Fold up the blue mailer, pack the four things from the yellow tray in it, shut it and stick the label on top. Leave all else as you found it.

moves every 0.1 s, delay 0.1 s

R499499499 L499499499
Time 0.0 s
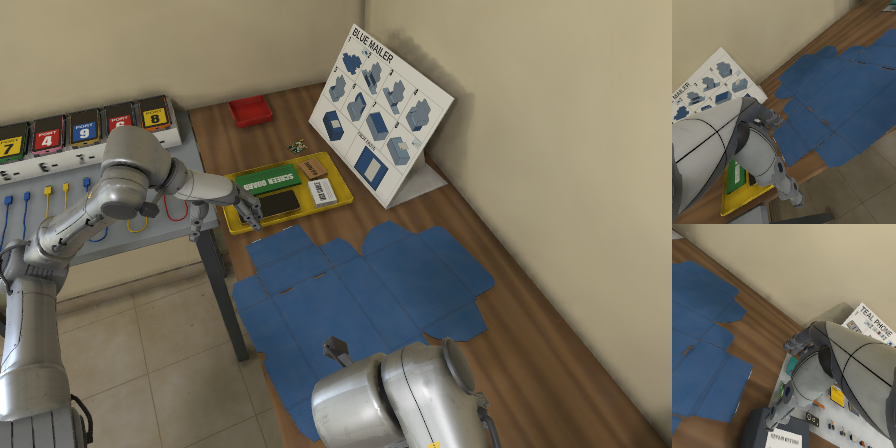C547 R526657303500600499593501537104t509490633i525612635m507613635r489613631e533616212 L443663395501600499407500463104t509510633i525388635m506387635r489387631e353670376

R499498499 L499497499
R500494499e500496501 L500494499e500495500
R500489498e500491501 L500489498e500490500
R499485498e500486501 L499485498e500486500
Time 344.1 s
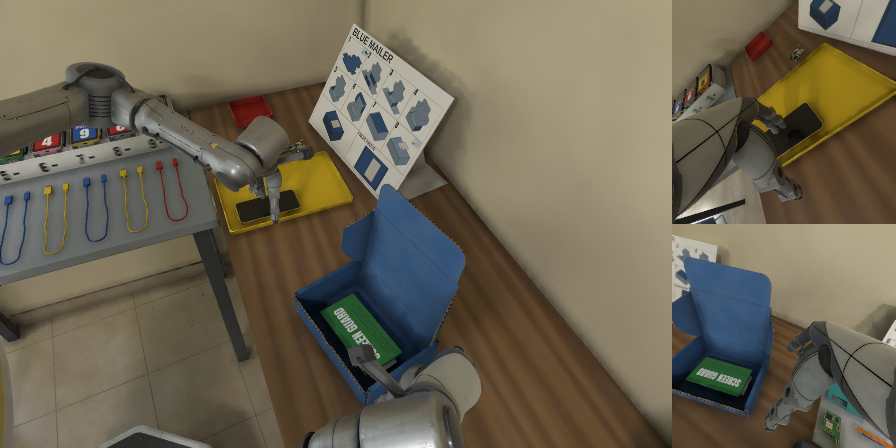C547 R524651317477591535586501552074t509490633i516612634m507547580r489544571e493609198 L460684433505598480536480409092t510503633i526395635m507395635r489457571e380618441

L500514500e503506497
L500513500e503503498
L499512501e502505498
L497512506
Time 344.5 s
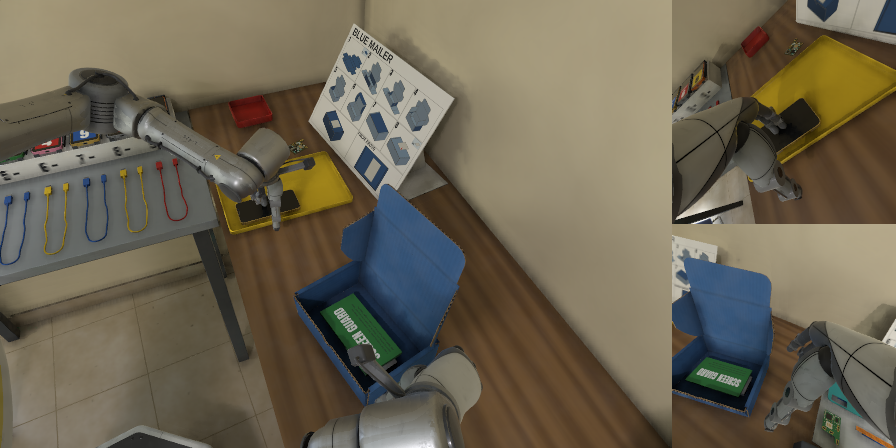C547 R523651316477591535586501552074t509490633i516612634m507547580r489544571e493609198 L460688433506598482536482409091t510503633i525396635m507396635r489457571e381619440

L495511512
L493511516i501496500
L492509515i502491499m500496500
L495501506i502486499
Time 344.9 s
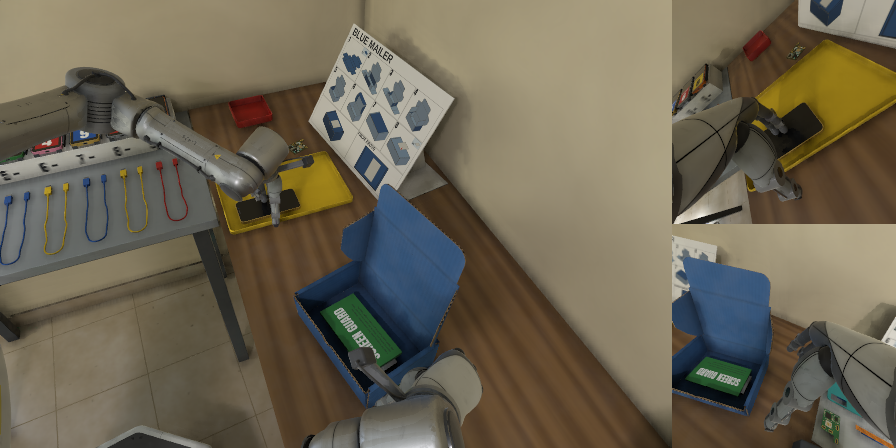C547 R524651316477591535586501552074t509490633i516612634m507547580r489544571e493610198 L459688438506598484536483408085t510503633i525407636m507398635r489457571e379619441

L497493498497500500500i502483498m499494500
L497487502502500501500i501486498
L494483512508500503500i500497499m500500501
L490487520512500505500i499504500m500502500
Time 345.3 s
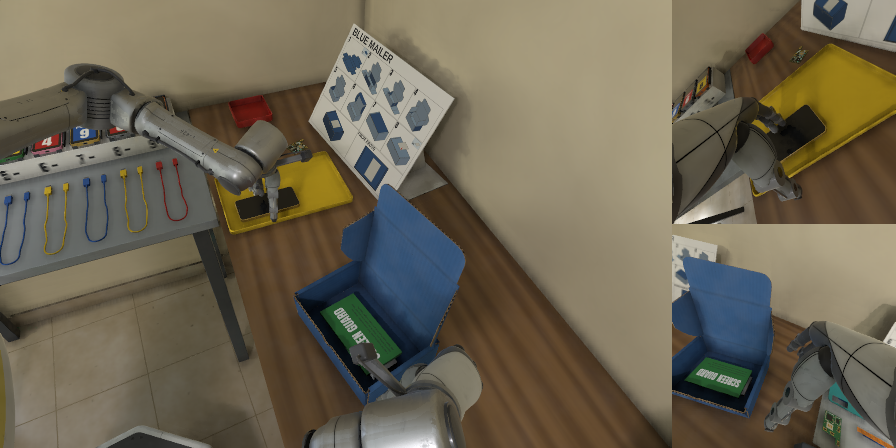C547 R524651317477591535586501552074t509490633i516612634m507547580r489544571e493609198 L458684441503599488536488408096t510503633i526389634m506393635r489457571e379617442

L488494524513500506500i499506501e505494500
L492498517509500504500e504496500
L497499507e503497500
L499500500501500500500e503501499
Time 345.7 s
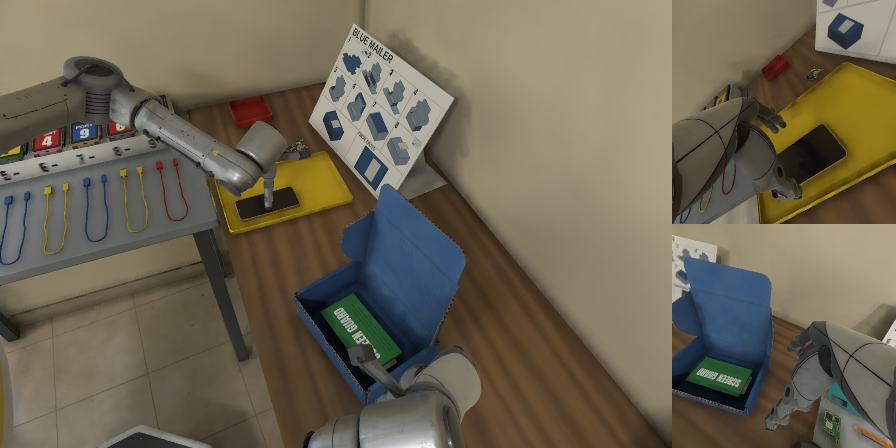C547 R524651317477591535586501552074t509490633i516612634m507547580r489544571e493609198 L455683448498600500537501407092t510503633i526395635m506395635r489457571e379614442

L499499499
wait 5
L499500499
hold
hold
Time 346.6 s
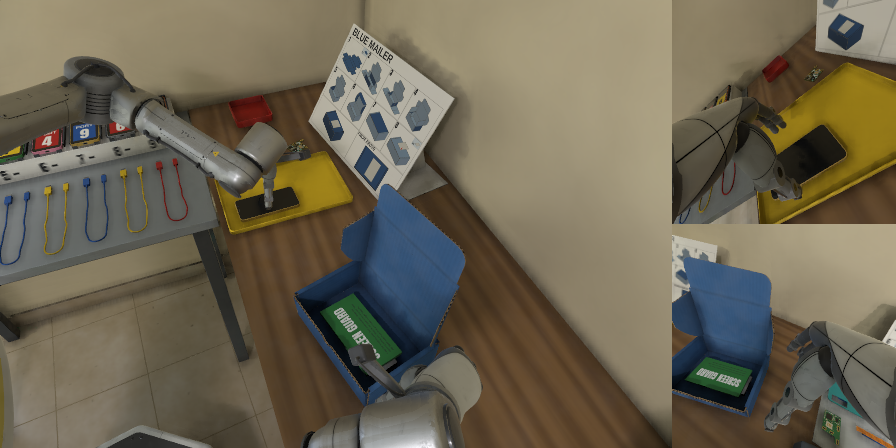C547 R524651317477591535586501552074t509490633i516612634m507547580r489544571e493609198 L455683448498600501537502407092t510503633i526395635m506395635r489457571e379615442

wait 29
L500510500500499500500t501495500i500503500m500504500
L501521500501498500500t500494501i500502500m500502500
L501524499t501482501i500508501m500508500r500500498
L500518499t500499500i500502500m500502500r500500501
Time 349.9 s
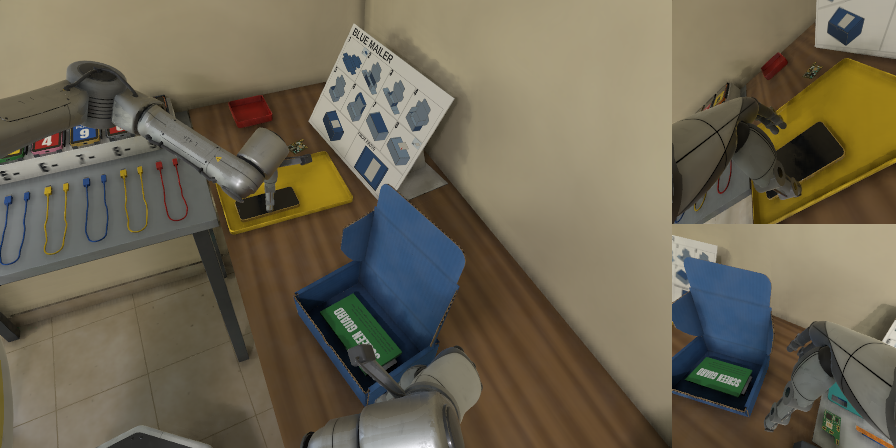C547 R524651317477591535586501552074t509490633i516612634m507547580r489544571e493609198 L455689448497600501538502408084t511498634i525398635m506398635r489457571e381619440

L499510499t500492500i500504500m500505500r500500499
L498504500t499507499i500499499m500498500r500500501
Lt499506499
Lt499507499i500498500
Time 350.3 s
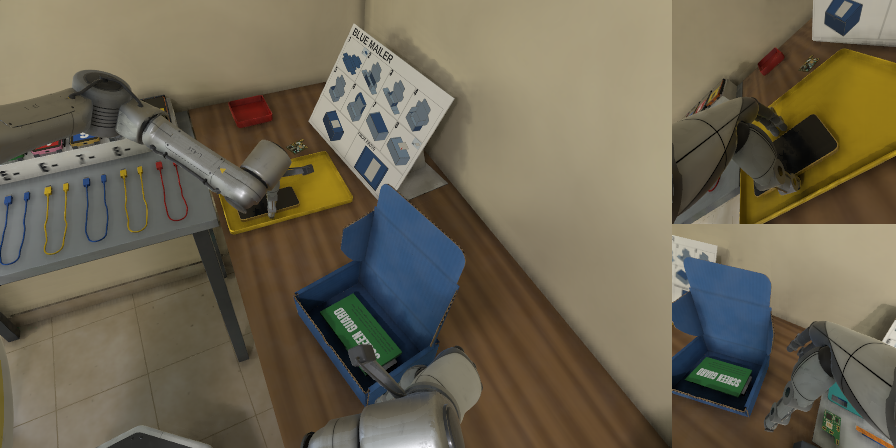C547 R524651317477591535586501552074t509490633i516612634m507547580r489544571e493609198 L455693448498600501538502408078t511495634i525401635m506401635r489457571e381620440

hold
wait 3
Lt500500501
Lt500499501m500501500
Lt501494501i500503500m500504500
